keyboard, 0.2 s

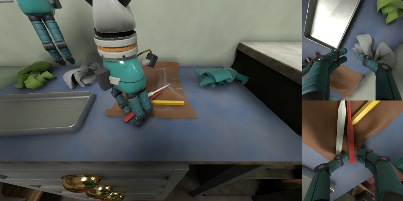R -49 209 176, 0 100 0, 74 0 -67, 23, tips 0 -20 146, 12 19 147, -12 19 147. L -239 114 304, 0 100 1, -50 -1 87, 26, tips 0 22 146, 12 -21 147, -12 -21 146. Base. Head 0 43. Camera 1049, 0 68 73, 100 0 0

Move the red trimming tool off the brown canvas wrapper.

R> x8 thumb 0 6 0 index 0 -5 0 middle 0 -5 0 L> x1
